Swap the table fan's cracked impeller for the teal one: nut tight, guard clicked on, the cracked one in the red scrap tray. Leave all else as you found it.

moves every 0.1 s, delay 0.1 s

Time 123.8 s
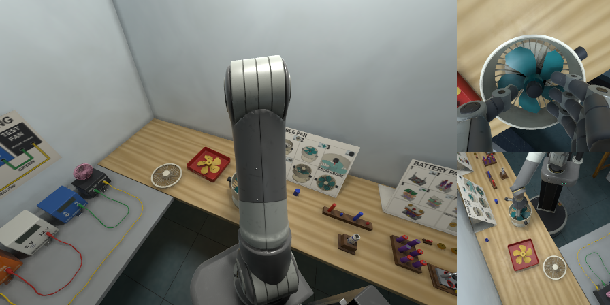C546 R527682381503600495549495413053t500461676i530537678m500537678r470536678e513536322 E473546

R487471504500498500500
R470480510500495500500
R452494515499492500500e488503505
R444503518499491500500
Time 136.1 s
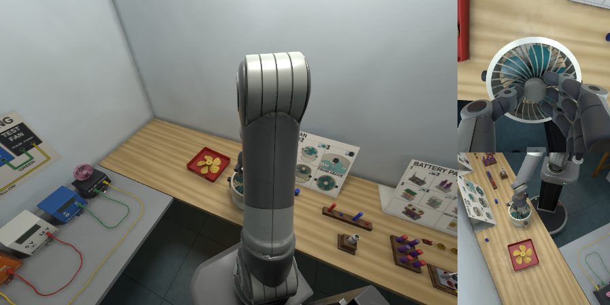C546 R526678381504600498594496465037t500471676i530525677m500532679r470525677e518534318 E473546

Rt500497500i500502500m500503500r500502500
Rt500495500i500504500m500503499r500504500
Rt500492500i500509500m500506499r500509500
Rt500485500i500517501m500513499r500517501
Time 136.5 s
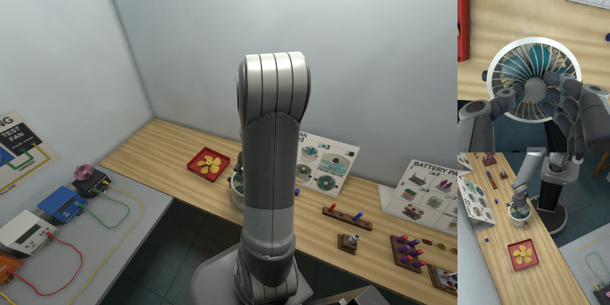C546 R526677381504600498594495465046t500467676i530529677m500536679r470529677e518534318 E473546

Rt500485500i500516501m500511500r500517501
Rm500506499
hold
Rt500498500
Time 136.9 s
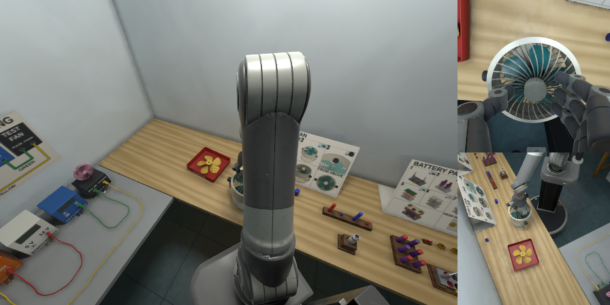C546 R526678381504600498594495465069t500453676i530544678m500546678r470545678e518534318 E473546

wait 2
Ri500501500
R500496500
R500490500
R500483499
R500475499
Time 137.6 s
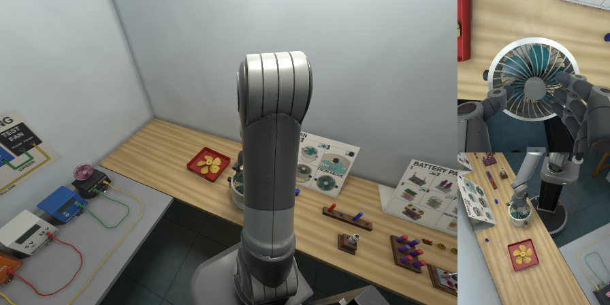C546 R526675381504600498594495465070t500453676i530545678m500546678r470545678e518532314 E473546

R500464500t500492500i500508500m500508500r500508500
R499453500t500483500i500517500m500516500r500517500
R500449500t500476500i500523500m500523501r500524500
R501452500t500471499i500525499m500523500r500525499
